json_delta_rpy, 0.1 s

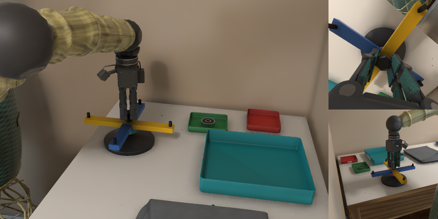R 545 -145 109, -1 0 -100, 9 100 0, 32. Base. Camera 442 -1164 614, 18 88 -44, 98 -20 1

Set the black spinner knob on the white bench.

{"arm": {"rotation": {"roll": 0.0, "pitch": -0.1, "yaw": 11.7}, "grip": 0.20}}
